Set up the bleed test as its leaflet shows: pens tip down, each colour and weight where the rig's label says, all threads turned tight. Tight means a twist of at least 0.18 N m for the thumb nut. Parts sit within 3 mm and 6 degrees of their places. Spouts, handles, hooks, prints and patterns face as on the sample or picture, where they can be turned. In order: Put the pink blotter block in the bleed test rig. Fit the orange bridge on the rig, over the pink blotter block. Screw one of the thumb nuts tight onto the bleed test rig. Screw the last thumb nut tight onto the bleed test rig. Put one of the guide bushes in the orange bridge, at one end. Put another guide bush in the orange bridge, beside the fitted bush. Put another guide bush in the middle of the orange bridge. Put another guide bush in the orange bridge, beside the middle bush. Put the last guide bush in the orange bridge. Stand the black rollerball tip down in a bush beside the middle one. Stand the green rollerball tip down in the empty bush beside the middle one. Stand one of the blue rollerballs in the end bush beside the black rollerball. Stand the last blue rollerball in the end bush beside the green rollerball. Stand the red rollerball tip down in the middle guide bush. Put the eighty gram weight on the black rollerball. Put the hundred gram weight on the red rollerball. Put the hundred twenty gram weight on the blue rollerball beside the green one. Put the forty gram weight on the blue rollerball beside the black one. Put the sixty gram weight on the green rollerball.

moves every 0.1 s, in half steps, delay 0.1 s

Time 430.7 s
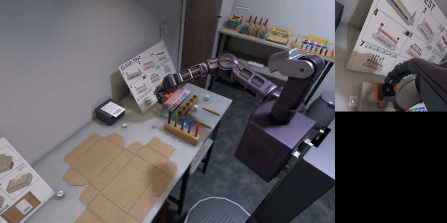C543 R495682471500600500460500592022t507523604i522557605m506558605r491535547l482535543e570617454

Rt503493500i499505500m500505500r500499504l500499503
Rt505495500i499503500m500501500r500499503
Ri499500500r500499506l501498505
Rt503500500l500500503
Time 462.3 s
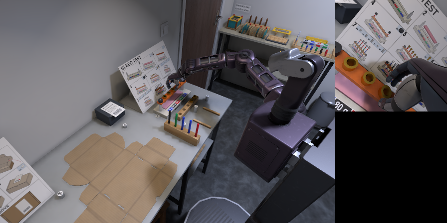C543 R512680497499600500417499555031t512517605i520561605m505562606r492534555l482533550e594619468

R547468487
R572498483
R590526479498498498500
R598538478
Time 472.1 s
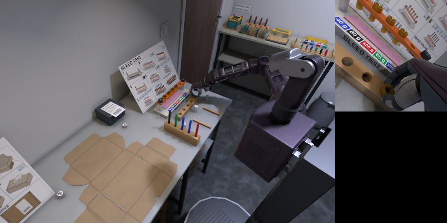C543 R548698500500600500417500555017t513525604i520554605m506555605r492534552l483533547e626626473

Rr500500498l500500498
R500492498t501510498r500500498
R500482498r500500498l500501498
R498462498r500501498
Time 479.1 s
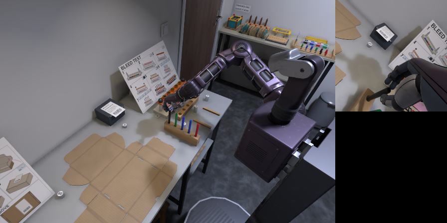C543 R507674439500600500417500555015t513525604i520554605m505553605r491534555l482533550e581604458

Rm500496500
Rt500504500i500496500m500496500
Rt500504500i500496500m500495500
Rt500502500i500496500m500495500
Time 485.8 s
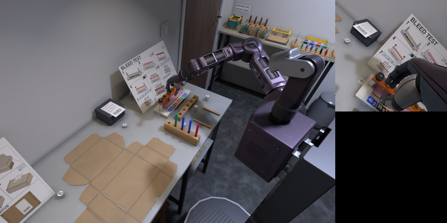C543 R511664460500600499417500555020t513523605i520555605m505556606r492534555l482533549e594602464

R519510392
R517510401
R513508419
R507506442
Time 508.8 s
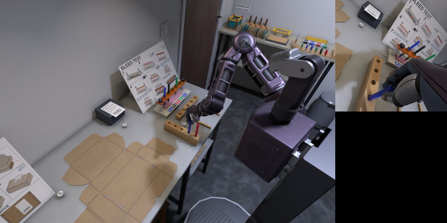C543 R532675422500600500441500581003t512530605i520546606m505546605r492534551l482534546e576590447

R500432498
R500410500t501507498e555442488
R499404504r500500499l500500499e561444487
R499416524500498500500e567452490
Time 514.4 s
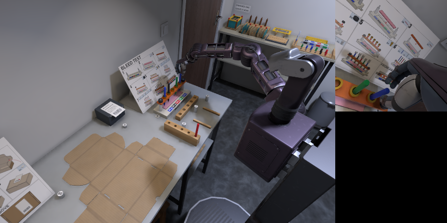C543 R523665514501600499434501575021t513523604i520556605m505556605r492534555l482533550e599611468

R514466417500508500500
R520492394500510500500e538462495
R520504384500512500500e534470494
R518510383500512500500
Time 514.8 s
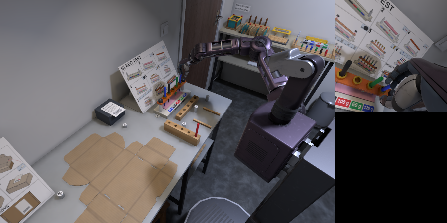C543 R526659497500600500438501579021t513523604i520556605m505556605r492534555l482533550e605601466

R518512383500512500500
R519510381498512500500
R519510381498512500500
R519510379498512498500
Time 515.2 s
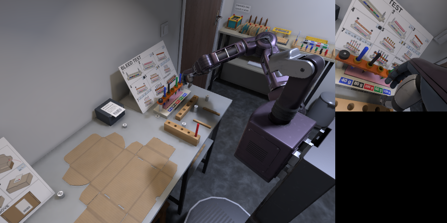C543 R530661474500600500445500584021t513523604i520556605m505556605r492534555l482533550e608596465

R519510379500512498500e463464472
R519512379500512500500e452460464
R519512379500512500500e442454452
R519510379498510500500e431444434
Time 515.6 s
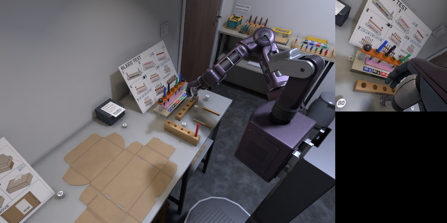C543 R534663451499600500453499588021t513523604i520556605m505556605r492534555l482533550e601589459

R519510381498512498500e426450429
R518510385498512498500e424456418
R516512393500510498500e429464413
R515508411500508500500e443474426
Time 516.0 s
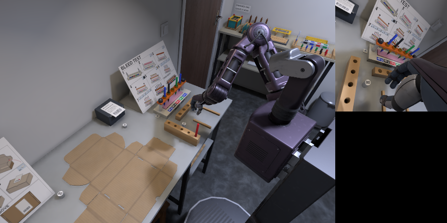C543 R539665428500600500460500592021t513523604i520556605m505556605r492534555l482533550e587580445

R510506439498506500500e463486448
R504504466498504500500e480488464
R501502486
hold
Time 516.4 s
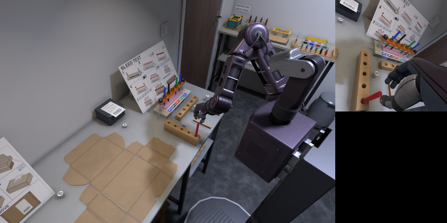C543 R540667417500600500463500593021t513523604i520556605m505556605r492534555l482533550e578575433

hold
hold
R500510500
R498520500
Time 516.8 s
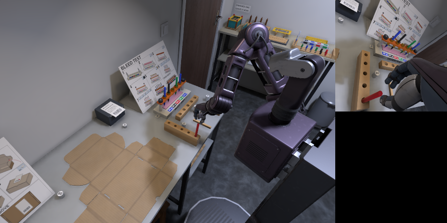C543 R540666417500600500463500593021t513523604i520556605m505556605r492534555l482533550e578575432

R498534500e473532513
R498542500t500505500i500495500m500495500e467548524
R500540500e470548527
R500528498i500495500m500495500e480538519
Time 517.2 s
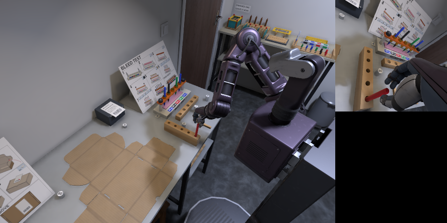C543 R540673417500600500463500593016t513525604i520554605m505554605r492534555l482533550e573580435

R500514498t500504500i500495500m500495500
Rt500504500i500495500m500495500
Rt500504500i500495500m500495500
Rt500504500i500495500m500495500
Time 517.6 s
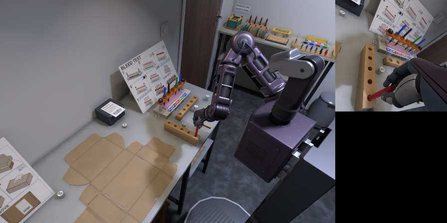C543 R540676417500600500463500593006t513529605i520548606m505548606r492534555l482533550e571585437

R498500498t500499500i500495500m500499500
Rt500505498i499498499m500498498r500500499
Rt501508497m500497497r500500497l500500498
Rt501510497i499498498m500496498
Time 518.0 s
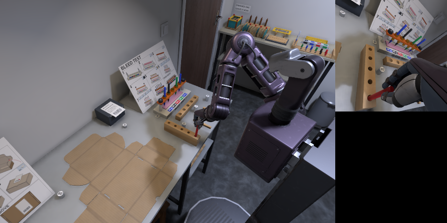C543 R540676417500600500463500593004t513529605i520545606m505547605r492534555l482533550e571585437

Rt501506498i499498499m500497499
Rt500505499i499497499r500500498l501500498
Rm500496499
R500494498r500501498
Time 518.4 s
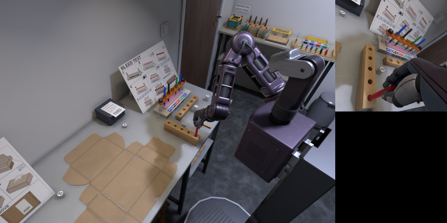C543 R540676417500600500463500593004t513530604i520546605m505547605r492534552l482533547e571585437

R500482498
R500460498e526464491
R500434498t500507498l500501499e548434471
R500414500e568414456
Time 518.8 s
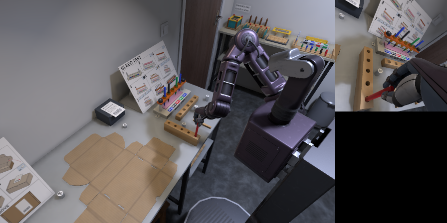C543 R540671417500600500463500593004t513530605i520546605m506546606r492535551l483533547e573582437

R500404502e579426468
R492416519500496500500e575456500
R485444548500492500500
R477470579500490500500
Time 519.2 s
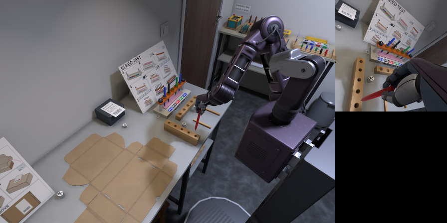C543 R539653419500600500462500592004t513530605i520546605m506547606r492535550l482534546e588568432

R471486598500488500500
R470492604500486498500t501508498m499496498r499500499
R470494604502486498500l500500499
R470494604502486500500
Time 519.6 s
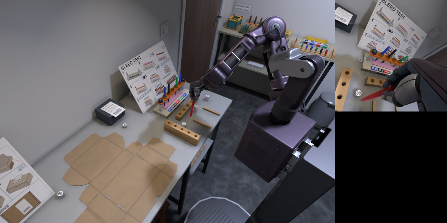C543 R534650439501600499454501589003t513530605i520546605m505547606r492535550l482534546e597573444

R470494604502486500500
R470494604500486500500
R470494604500486500500
R470494604502486502500
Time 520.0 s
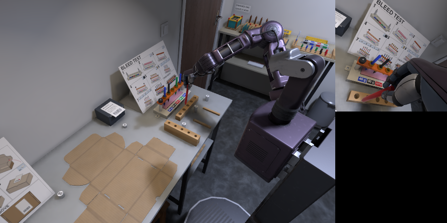C543 R528649461501600499445501584003t513530605i520546605m505546606r491535550l482534545e603581454

R470494602502486502500
R471494598502486500500
R473494588502486500500e484532517
R476494573502490500500
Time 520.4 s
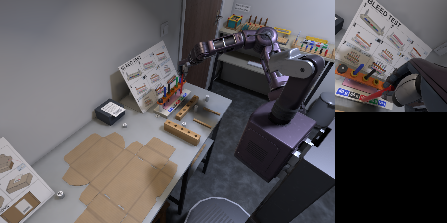C543 R522648482501600499437501578003t513530605i520546605m505546606r491535550l482534545e604589460

R483496548502492500500t499507498
R490498522
R497498507
hold
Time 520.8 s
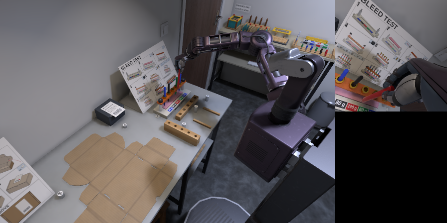C543 R519648492501600500434501575003t512530605i520546605m505547606r491535550l482534545e601593462

hold
R499498496
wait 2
R499498494
R497496493
hold
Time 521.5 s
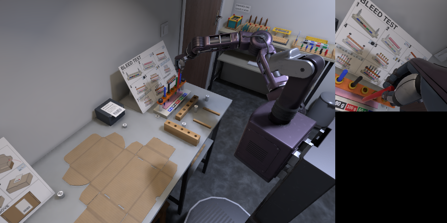C543 R519648492501600500434501575003t512530605i520546605m505547606r491535550l482534545e601594462

hold
hold
R491500504
R479502514502500498500
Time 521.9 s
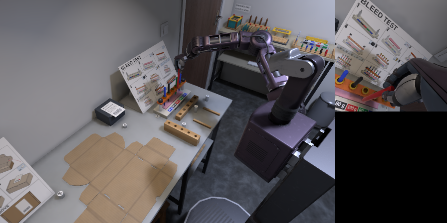C543 R519647491501600500434500575003t512530605i520546605m505547606r491535550l482534545e601593462

R465508522
R459516525502500498500
R470528517502500498500
R489540506
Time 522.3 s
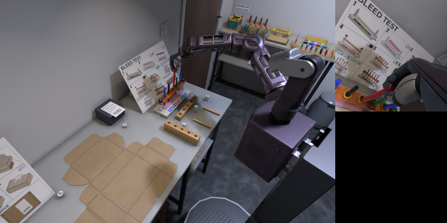C543 R512650496502600501434501575003t512530605i520546605m505547606r491535550l482534545e593597461

R500550500
R502560498500500502500
R501566496
R501566496498500502500e499538514
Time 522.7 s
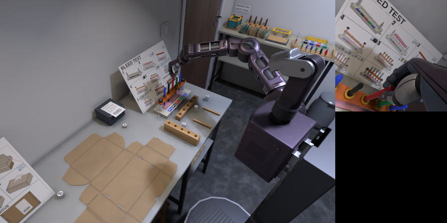C543 R512661497502600501434500575003t512530605i520546605m505547606r491535550l482534545e591602463

R499550496e500534512
R500532498t500505498i500498499
Rt500502500i500499500m500499500
R501504496t500499500i500501500m500501500
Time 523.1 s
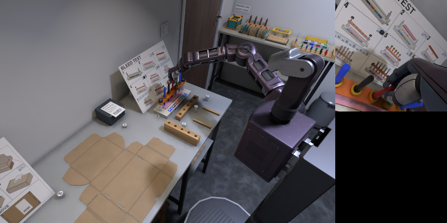C543 R512670497502600500434501575003t512530605i520546605m505547606r491535550l482534545e591608465

Rt500497500i500503500m500504500
Rt500495500i500505500m500505500
Rt500492500i500510500m500510500r500500502l500500501
Rt500495500i500507500m500507500r500500503
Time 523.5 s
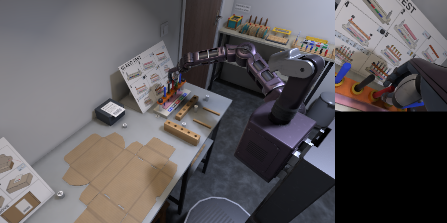C543 R512670497501600500434501575011t512526605i520550605m505551606r491535550l482534545e591608465

Rm500504500r500500503
Rr500500503l500500501
Rl500500501
Rl500500501
Rr500500501l500500501
Rt500501500r500500501l500500501
Rl501500501
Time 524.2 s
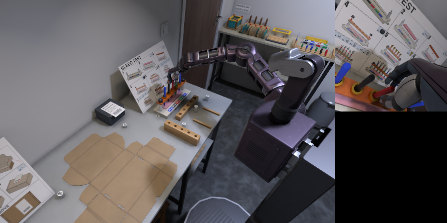C543 R512670497501600500434501575020t512523605i520556605m505556606r491535555l482534548e591608465

Rl501500501
Rr500499501l501500501
Rl500500501
hold
R500498498
Rl500500501
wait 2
R500488498l501499500
R501472496
R502448490
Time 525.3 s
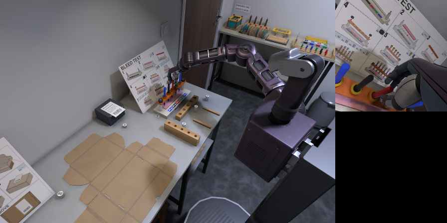C543 R512669497502600500434501575020t512523605i520556605m505556606r491534556l482533550e591608465

R504436478500498500500t500495500i500505500m500504500
R513458454500494500500
R520494428500490500500
R524530415500488500500
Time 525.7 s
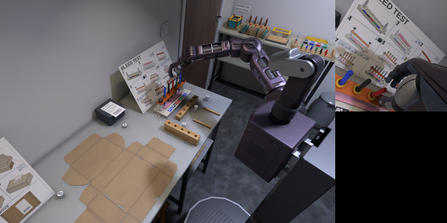C543 R514660491501600500432501573028t512519605i520560605m505560606r491534556l482533550e594602464

R525552411500488500500
R524562409500488500500
R524562409498488500500
R526562409498486500500e497512504
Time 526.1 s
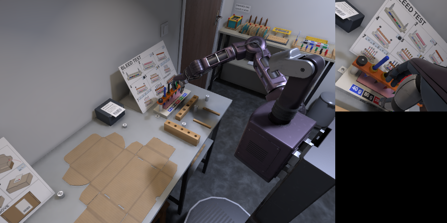C543 R519670474501600501426500567029t512518605i520561605m505560606r491534556l482533550e599601465

R526562409500486500500
R526562409500488500500
R525560411498488502500
R522556419498488502500
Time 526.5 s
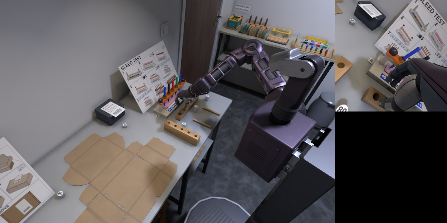C543 R524683456500600501420500560029t512518605i520561605m505560606r491534556l482533550e597605466

R519552430500490500500
R511544455
R505532476500498500500
R502518492
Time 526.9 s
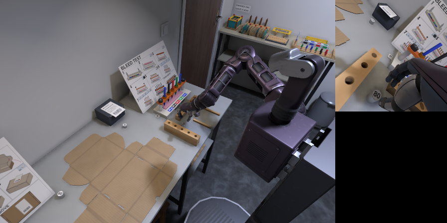C543 R527693444500600501417500556029t512518605i520561605m505560606r491534556l482533550e593613467

hold
hold
hold
hold
R498514498
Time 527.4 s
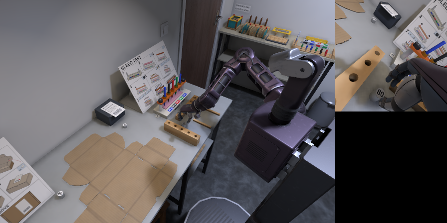C543 R527695444500600500417500555029t512518605i520561605m505560606r491534556l482533550e593615467

R496528497t500507500i500495500m500494500
R496538497
R498534498t500507500i500494500m500494500
R498522498t500506500i500494500m500493499
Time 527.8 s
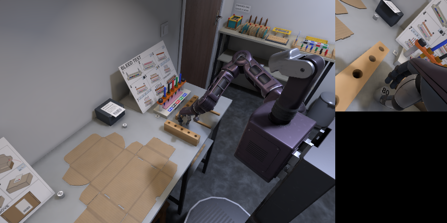C543 R527700444500600500417500556020t512524605i520557605m505555606r491534556l482533550e591619467

Rt500501499i500494500m500498499
Ri500496500
Rt501507498i499498499m500497499
Rt501513497i499497499m500495499r500500498l500501498
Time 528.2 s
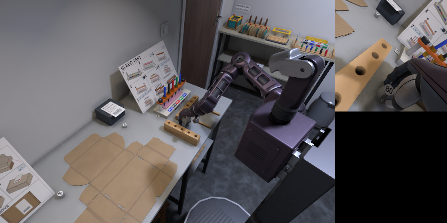C543 R527702444500600500417500555017t512523605i521552606m505553605r491534556l482533550e591622468

Rl500500498
Rm500495498r500500497
Rt501510497i499495498l501500498
Rr500500498
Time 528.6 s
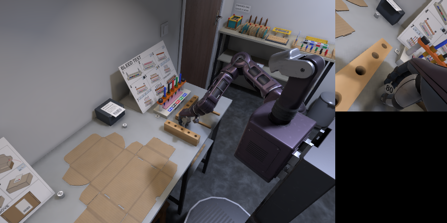C543 R527702444500600500417500555015t513526605i520554606m505553606r491533553l482533548e591622468

Rr500500498l501501498
hold
R500492498i499496499r500500498l500500498
R498480500
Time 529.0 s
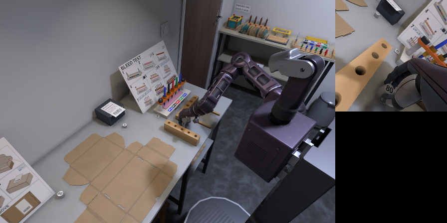C543 R527702444500600500417500555015t513526604i520553605m505553606r492533551l483534546e591622468

R492462511r500501498l500500498e507462497
R484446530
R474434550
R468424563
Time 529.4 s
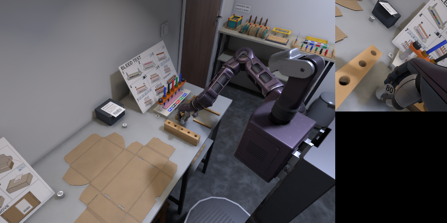C543 R525694448500600500417500555015t513526604i520553605m505553606r492534549l482534544e592615467

R464420570t501511497i499494498m500494497r500501499l500501500e523460496
R464418572t501513496m500493497e521472498
R464422570r500501499e511472494
R464422570r500501499l500501499
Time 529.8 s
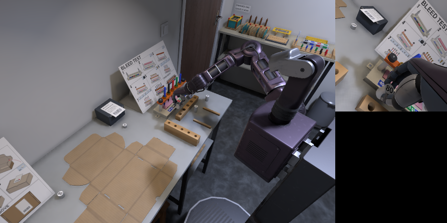C543 R518678463500600500417500556015t513526604i520553605m505553605r492535548l482535543e597607466

R462420570
R462418570i499494498
R466424569
R470430563
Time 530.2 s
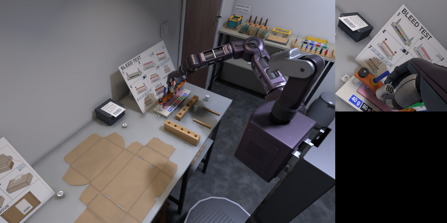C543 R510662478500600500417500556014t513526604i520553605m505553605r492536547l482535543e596602464

R474442552
R481460533
R489478516
R497488506
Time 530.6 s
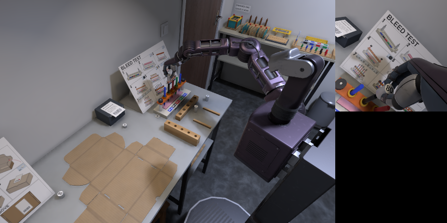C543 R506652488500600500417500555014t513526604i520553605m505553605r492536547l482535543e592602463

hold
hold
hold
R499508496
R499518496502500500500
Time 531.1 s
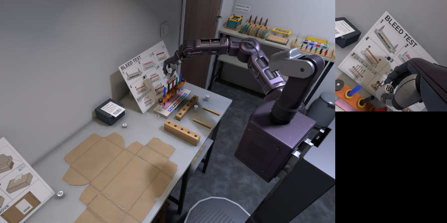C543 R505652488500600500417500555014t513526604i520553605m505553605r492536547l482535543e591602463

R501532494504500499500
R501538494506500499500
R501532496
R501522496
